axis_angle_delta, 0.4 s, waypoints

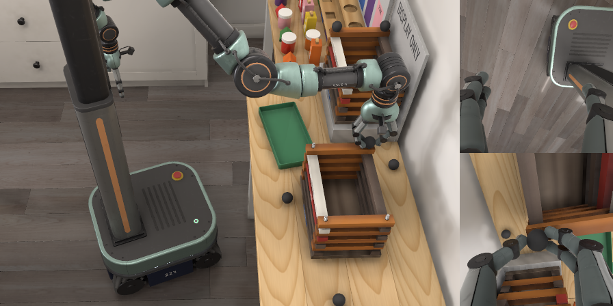R 526 -498 981, 0 0 -100, -90 43 0, 23, tips 0 -21 146, 12 19 147, -12 20 147. L 0 300 677, 0 0 -100, 0 -100 0, 126, tips 0 75 145, 12 -74 147, -12 -74 147. Base. Camera -159 -1225 2044, 24 59 -77, 93 -36 1

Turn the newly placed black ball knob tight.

right position: 0.0 -0.1 0.0; rotation: 0.00 0.01 -1.00 17.6; gripper: 0.4; thumb: 0.0 3.2 -1.6; index: 0.0 -2.2 -0.9; middle: 0.0 -2.3 -1.0
left position: 0.0 0.0 0.0; rotation: -0.21 -0.98 0.04 0.1
base: 0.0 0.0 0.0
